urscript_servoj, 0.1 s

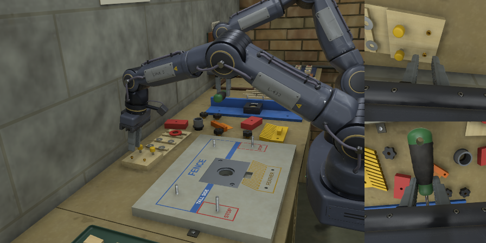R joints -10 29 -1 87 -20 68 106, 504 -193 159, 0 0 -100, 100 1 0, 25. L joints -9 62 -5 46 -18 64 12, 696 156 71, 19 0 -98, -1 100 0, 22. Torso joints 521. Base. Camera 140 957 503, 40 -85 -35, -91 -41 -6
servoj([-0.1667, 0.5118, -0.0247, 1.5104, -0.3578, 1.1940, 1.8555]) # right
rq_move(196) # right
servoj([-0.1524, 1.0843, -0.0918, 0.8068, -0.3151, 1.1146, 0.2144]) # left
rq_move(204) # left
set_torso([0.521])
set_base([0.000, 0.000, 0.0000])

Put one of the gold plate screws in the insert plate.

servoj([-0.1668, 0.5108, -0.0246, 1.5108, -0.3576, 1.1953, 1.8554]) # right
rq_move(255) # right
servoj([-0.1284, 1.1425, -0.0701, 0.7233, -0.3193, 1.1111, 0.1203]) # left
set_base([0.000, 0.000, 0.0001])
